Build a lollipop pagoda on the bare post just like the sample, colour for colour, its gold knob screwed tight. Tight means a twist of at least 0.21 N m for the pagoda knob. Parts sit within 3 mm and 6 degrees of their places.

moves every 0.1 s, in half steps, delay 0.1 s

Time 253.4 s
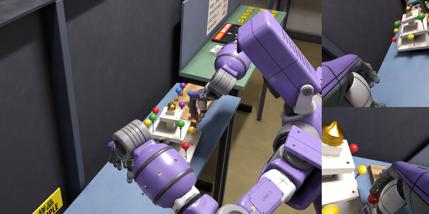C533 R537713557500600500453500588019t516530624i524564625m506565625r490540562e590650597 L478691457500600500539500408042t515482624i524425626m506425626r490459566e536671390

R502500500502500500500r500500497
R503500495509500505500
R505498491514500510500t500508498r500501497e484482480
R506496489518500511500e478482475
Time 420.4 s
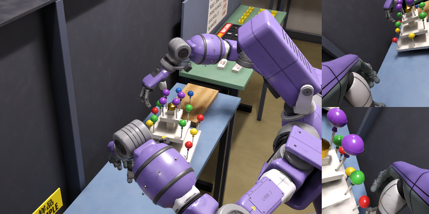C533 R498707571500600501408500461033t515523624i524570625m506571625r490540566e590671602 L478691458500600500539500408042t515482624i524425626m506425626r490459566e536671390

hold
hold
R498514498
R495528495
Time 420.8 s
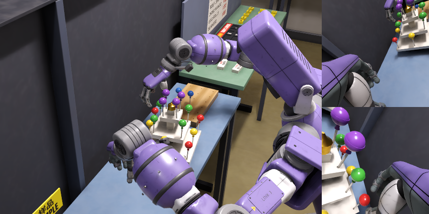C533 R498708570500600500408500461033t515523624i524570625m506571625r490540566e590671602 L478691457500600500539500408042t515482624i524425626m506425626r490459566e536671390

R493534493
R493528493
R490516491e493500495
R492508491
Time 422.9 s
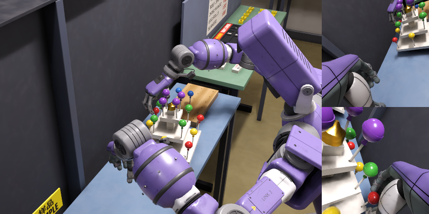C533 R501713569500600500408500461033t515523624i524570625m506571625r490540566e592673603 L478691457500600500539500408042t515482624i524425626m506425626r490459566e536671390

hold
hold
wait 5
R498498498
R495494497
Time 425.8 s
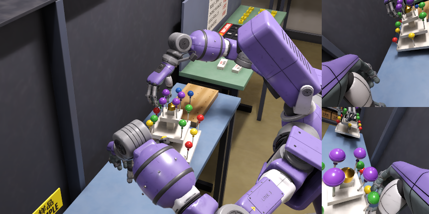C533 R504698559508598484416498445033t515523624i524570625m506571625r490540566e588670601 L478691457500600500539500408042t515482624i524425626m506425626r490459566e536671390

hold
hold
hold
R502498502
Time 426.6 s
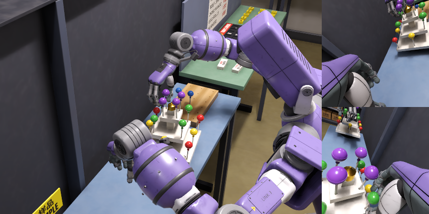C533 R505698559508598484416498445033t515523624i524570625m506571625r490540566e589670601 L478691457500600500539500408042t515482624i524425626m506425626r490459566e536671390

hold
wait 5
R498498498
R493494497
R494482501
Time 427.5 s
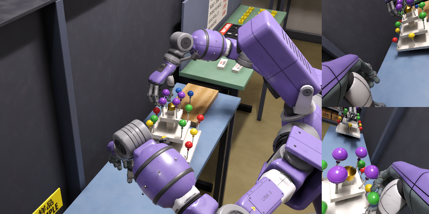C533 R505697559508598484416498445033t515523624i524570625m506571625r490540566e588670601 L478691457500600500539500408042t515482624i524425626m506425626r490459566e536671390

R497470507
R508466523501500504500e513482506
R524474534500500510500e538492522
R555494537497502517500e578512543
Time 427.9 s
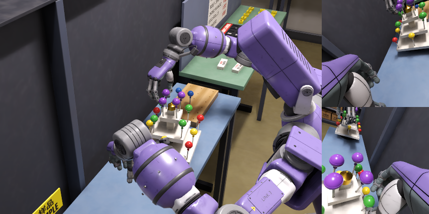C533 R506692562506599485416497445033t515523624i524570625m506571625r490540566e591668602 L478691457500600500539500408042t515482624i524425626m506425626r490459566e536671390

R582514527496502523500
R599526508495502529500
R606532490493502532500
R609530483493502532500
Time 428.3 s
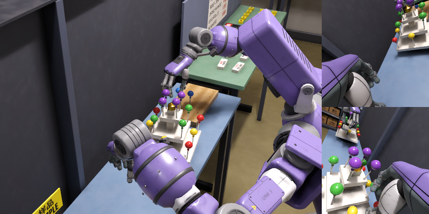C533 R522695566488598482418480447033t515523624i524570625m506571625r490540566e617675613 L478691458500600500539500408042t515482624i524425626m506425626r490459566e537671390

R611528485493502532500
R608534490493502532500
R598542493495502529500
R568558496496502523500
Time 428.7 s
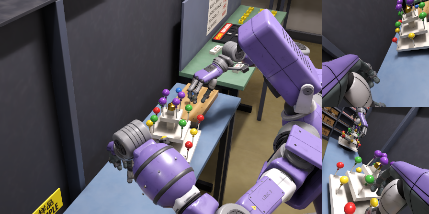C533 R543701563465591479424459450033t515523624i524570625m506571625r490540566e650679611 L478691457500600500539500408042t515482624i524425626m506425626r490459566e537671390

R538566500497500517500
R513546502497500509500
hold
R500502500
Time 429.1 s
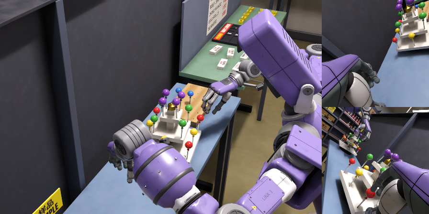C533 R550711563455587478428450451033t515523624i524570625m506571625r490540566e659678608 L478691457500600500539500408042t515482624i524425626m506425626r490459566e537671390

hold
hold
R498506498
R493512495
R491514493
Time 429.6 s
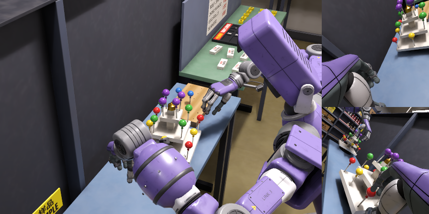C533 R550712563456587478428451451033t515523624i524570625m506571625r490540566e658679609 L478691457500600500539500408042t515482624i524425626m506425626r490459566e536671390

R491512493
R491508495
R491502495
R493500495
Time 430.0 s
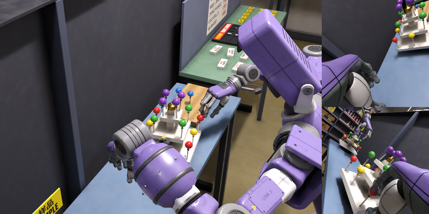C533 R548714561456587478428451451033t515523624i524570625m506571625r490540566e655680610 L478691457500600500539500408042t515482624i524425626m506425626r490459566e536671390

hold
hold
hold
hold
R496500499
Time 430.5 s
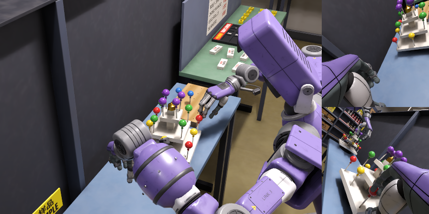C533 R547714561456587478428451451033t515523624i524570625m506571625r490540566e655680610 L478691457500600500539500408042t515482624i524425626m506425626r490459566e536671390

R493500497
hold
R496500499
hold
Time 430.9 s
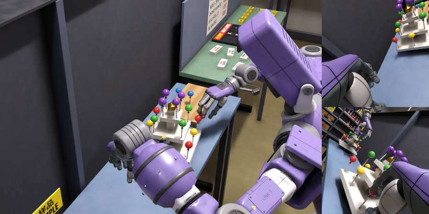C533 R547714560456587478428451451033t515523624i524570625m506571625r490540566e653681610 L478691457500600500539500408042t515482624i524425626m506425626r490459566e536671390

hold
hold
hold
hold
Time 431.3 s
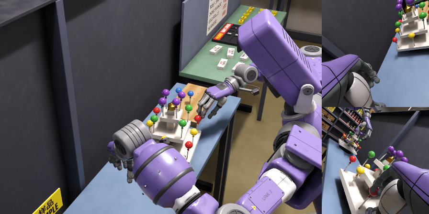C533 R546714560456587478428451451033t515523624i524570625m506571625r490540566e653681610 L478691457500600500539500408042t515482624i524425626m506425626r490459566e536671390

R505498503
R507496505498500500500
R509494505
R503490504500498500500
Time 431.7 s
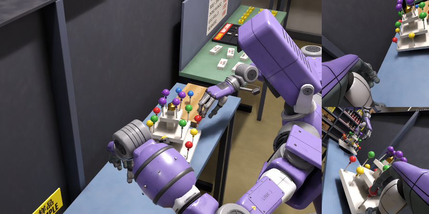C533 R547713561456587477428450452033t515523624i524570625m506571625r490540566e655680610 L478691457500600500539500408042t515482624i524425626m506425626r490459566e537671390

R489470506501496496500
R470454513505492491500
R441456524506488487500e418502520
R417468535508484485500e386502519
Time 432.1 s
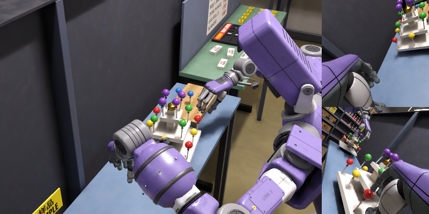C533 R544707563460589477428454448033t515523624i524570625m506571625r490540566e646680612 L478691457500600500539500408042t515482624i524425626m506425626r490459566e536671390

R401478539511480482500e364500513
R397488538510478478500e354498501
R396494534512476478500e347494485
R396496530512476478500e347484469
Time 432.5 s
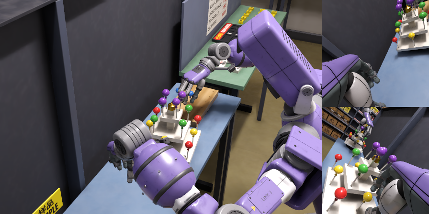C533 R524703571477595478431468435033t515523624i524571625m506571625r490540566e617680613 L478690458500600500539500408042t515482624i524425626m506425626r490459566e536671390

R394498518512476478500
R394498500512478478500
R405498465514478477500
R420498435514478477500
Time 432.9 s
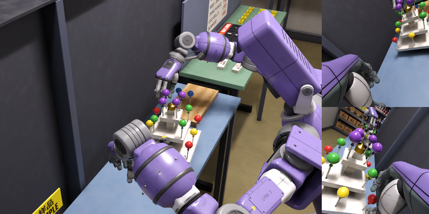C533 R503703573497598483440484421033t515523624i524570625m506571625r490540566e584675599 L478691458500600500539500408042t515482624i524425626m506425626r490459566e536671390

R443502414513480480500
R460510407511482482500e417474407
R472522418510484486500
R481530436507488491500
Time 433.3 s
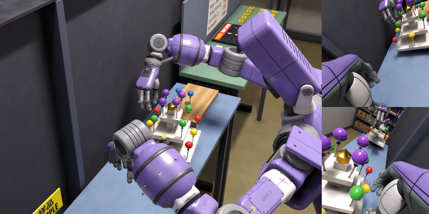C533 R493704555513599491452499412033t515523624i524571625m506571625r490540566e566670579 L478691457500600500539500408042t515482624i524425626m506425626r490459566e536671390

R492524465503494495500
hold
hold
hold
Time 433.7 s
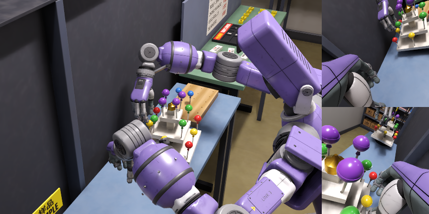C533 R492707549517598494456502410033t515523624i524571625m506571625r490540566e563671575 L478691458500600500539500408042t515482624i524425626m506425626r490459566e536671390

R500512498
R499526494
R501532494
R501528492
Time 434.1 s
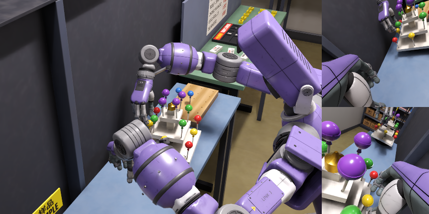C533 R492711548516598494456502410033t515523624i524571625m506571625r490540566e564674576 L478691457500600500539500408042t515482624i524425626m506425626r490459566e536671390

R501516492
R499504492
R499500494
R498500498
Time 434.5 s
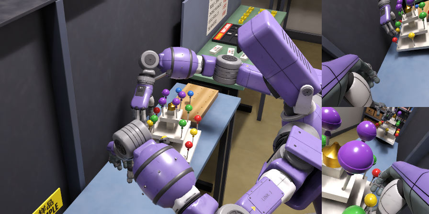C533 R492713547516598494455502411033t515523624i524571625m506571625r490540566e564675577 L478691457500600500539500408042t515482624i524425626m506425626r490459566e536671390

R497500507
R498498513
R500498512
hold
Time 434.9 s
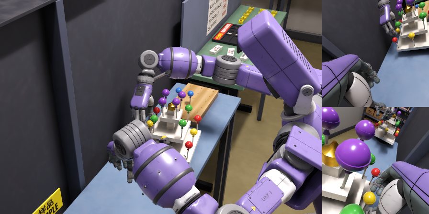C533 R491713548516598494455502410033t515523624i524571625m506571625r490540566e563675576 L478691457500600500539500408042t515482624i524425626m506425626r490459566e536671390

R501500506
hold
R501500506
R503500504
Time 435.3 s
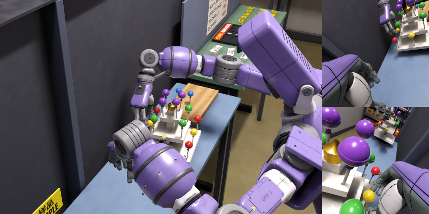C533 R491713549516598494455502410033t515523624i524571625m506571625r490540566e564675576 L478691457500600500539500408042t515482624i524425626m506425626r490459566e536671390

hold
hold
R500500500
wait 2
R500500502
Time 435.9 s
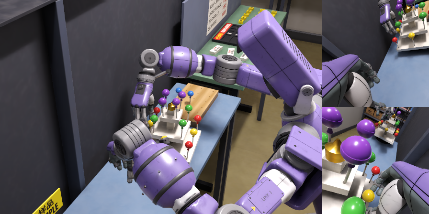C533 R492713550516598494455502410033t515523624i524571625m506571625r490540566e564675577 L478691457500600500539500408042t515482624i524425626m506425626r490459566e536671390

R501500504
R501500506
hold
R500500502
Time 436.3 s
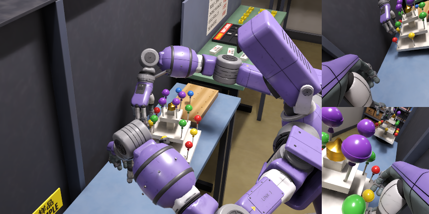C533 R492713551516598494455502410033t515523624i524571625m506571625r490540566e564675577 L478691457500600500539500408042t515482624i524425626m506425626r490459566e536671390

hold
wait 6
R498498498
R495494495
R493482495
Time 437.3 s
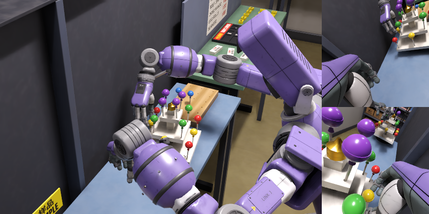C533 R492713551516598494455502410033t515523624i524570625m506571625r490540566e563674576 L478691457500600500539500408042t515482624i524425626m506425626r490459566e536671390

R494466499502502500500
R496442501502508502500
R500422500503516504500e517458515
R506406497505526507500e531448537
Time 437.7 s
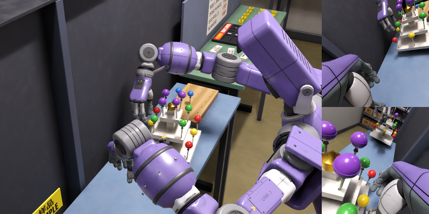C533 R490704550516599494452503412033t515523624i524571625m506571625r490540566e564668576 L478691457500600500539500408042t515482624i524425626m506425626r490459566e536671390

R511400492508534509500e544444543
R520404484508538511500e549444547
R529412477506538511500e550444542
R546430460506536511500
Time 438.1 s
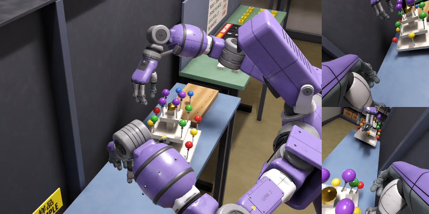C533 R493684548508600497432503426033t515523624i524571625m506571625r490540566e573657585 L478691457500600500539500408042t515482624i524425626m506425626r490459566e536671390

R560450447506534509500
R560476447503528508500
R546498460503518504500
R525506478500510502500
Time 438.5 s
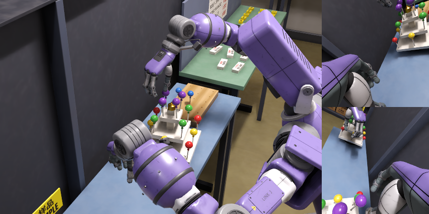C533 R504676538501600500418501443033t515523624i524571625m506571625r490540566e583650591 L479690457500600500539500408042t515482624i524425626m506425626r490459566e536671390

hold
hold
R500500500
R500502498
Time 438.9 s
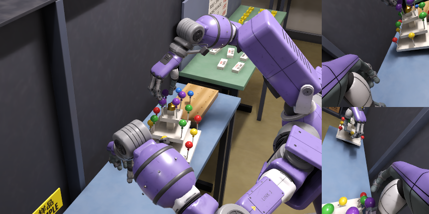C533 R506676536500600500416500446033t515523624i524571625m506571625r490540566e584649592 L478691457500600500539500408042t515482624i524425626m506425626r490459566e536671390

R495508497e502494498
R493516495e495500497
R491518493e491506495
R489518494e489510496
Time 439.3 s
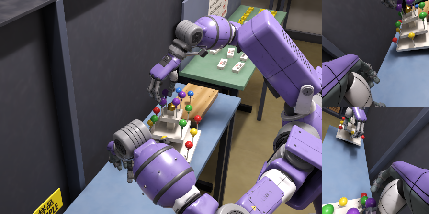C533 R505679535500600500416500446033t515523624i524571625m506571625r490540566e583650591 L478691457500600500539500408042t515482624i524425626m506425626r490459566e536671390

R487510496e491502493
R489504498
R494502499
hold
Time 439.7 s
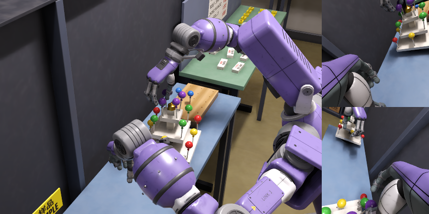C533 R503680535500600500416500446033t515523624i524571625m506571625r490540566e581650590 L478691457500600500539500408042t515482624i524425626m506425626r490459566e536671390

R508500511
R518500521
R516500520
R508500509
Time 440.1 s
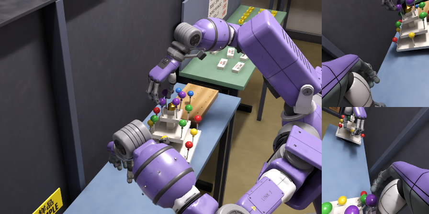C533 R505680538500600500416500446033t515523624i524570625m506571625r490540566e584651592 L478691458500600500539500408042t515482624i524425626m506425626r490459566e536671390

R504500501
R504500501
R505498503
R505498503
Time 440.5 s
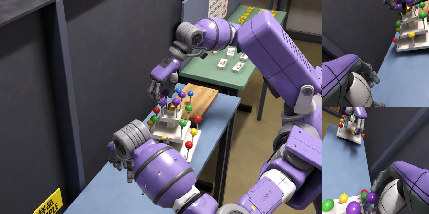C533 R506680538500600500416500446033t515523624i524571625m506571625r490540566e585651593 L478691457500600500539500408042t515482624i524425626m506425626r490459566e536671390

hold
hold
hold
R502502502
R505502505
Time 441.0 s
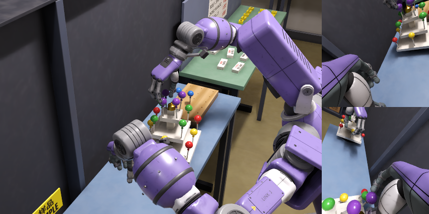C533 R506680539500600500416500446033t515523624i524571625m506571625r490540566e585651593 L478691457500600500539500408042t515482624i524425626m506425626r490459566e536671390

R505500505
R503500504
R502500502
hold
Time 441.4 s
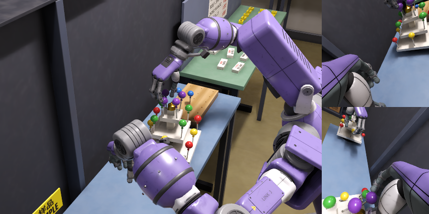C533 R507680539500600500416500446033t515523624i524571625m506571625r490540566e586651594 L478691457500600500539500408042t515482624i524425626m506425626r490459566e536671390

hold
hold
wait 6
R496498499
R493496497
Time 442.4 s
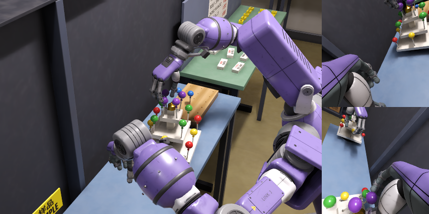C533 R507680540500600500416500446033t515523624i524570625m506571625r490540566e586651594 L478691457500600500539500408042t515482624i524425626m506425626r490459566e536671390

R495490497
R499484496
R498478488504498499500
R496480474508496497500
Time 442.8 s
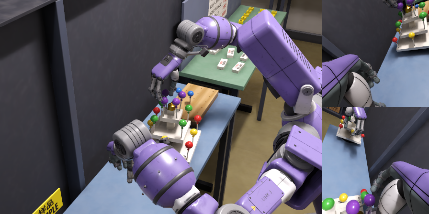C533 R507678539500600500416500446033t515523624i524570625m506571625r490540566e584650592 L478691457500600500539500408042t515482624i524425626m506425626r490459566e536671390

R491500447511494494500
R490528429517490493500e459480448
R493558436523488492500
R499578458525486490500
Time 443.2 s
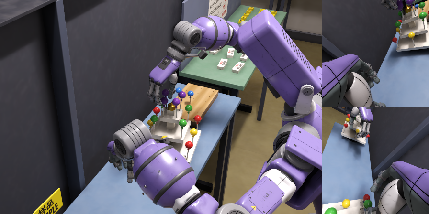C533 R505680528504599510420510441033t515523624i524571625m506571625r490540566e577646583 L478691457500600500539500408042t515482624i524425626m506425626r490459566e536671390

R500594478525486490500
R500600486523486490500e469522475
R501592492519490493500
R501574496515492495500
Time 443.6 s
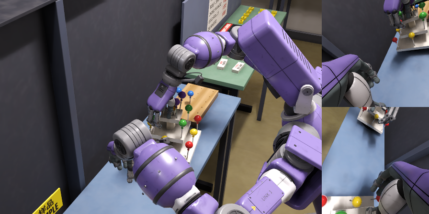C533 R505699524510596528427526437033t515523624i524571625m506571625r490540566e570651578 L478691457500600500539500408042t515482624i524425626m506425626r490459566e536671390

R502546498
R500516500
hold
hold
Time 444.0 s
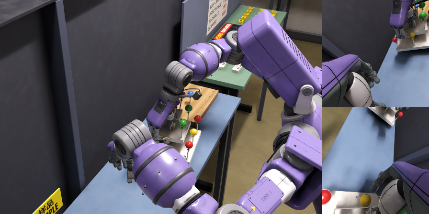C533 R505707524510594533429530436033t515523624i524570625m506571625r490540566e569653577 L478691457500600500539500408042t515482624i524425626m506425626r490459566e536671390

R498512502
R496524503
R496528503
R496522501
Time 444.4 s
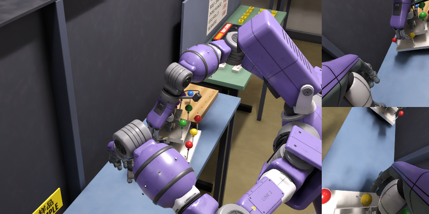C533 R505710524510594533429530437033t515523624i524571625m506571625r490540566e568655577 L478691457500600500539500408042t515482624i524425626m506425626r490459566e536671390

R495516497
R495506495
R497500494
R497500496
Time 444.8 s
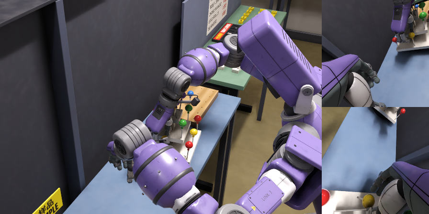C533 R504713524510594533429530436033t515523624i524571625m506571625r490540566e567656577 L478691457500600500539500408042t515482624i524425626m506425626r490459566e536671390

hold
R500500498
hold
hold
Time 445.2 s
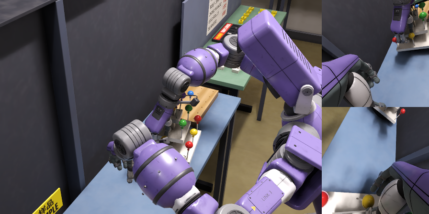C533 R504713523510594533429530437033t515523624i524571625m506571625r490540566e567656576 L478691457500600500539500408042t515482624i524425626m506425626r490459566e536671390

hold
R500500498
R497500494
R497500494
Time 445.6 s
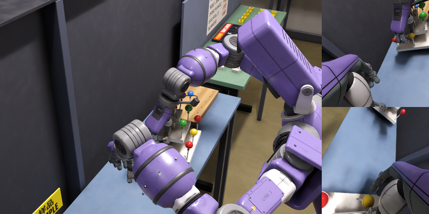C533 R503713523510594533429530437033t515523624i524570625m506571625r490540566e567656576 L478691457500600500539500408042t515482624i524425626m506425626r490459566e536671390

R499500496
hold
hold
hold
